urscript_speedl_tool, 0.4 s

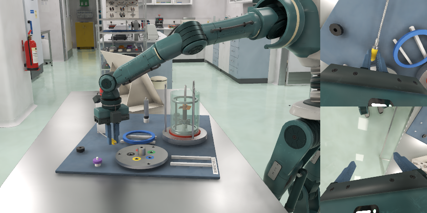R 464 96 1619, 0 100 0, -86 0 -51, 110. L -167 429 1085, -1 100 1, 86 0 51, 14. Base. Camera 474, 0 27 96, 100 0 0

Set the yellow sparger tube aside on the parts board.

speedl(in_tool([0.000, 0.000, 0.000, 0.00, 0.00, 0.00]), a=5) # right
rq_move(0) # right
speedl(in_tool([-0.001, 0.000, 0.041, 0.01, 0.00, -0.14]), a=5) # left
rq_move(255) # left
set_base([0.000, 0.000, 0.000])
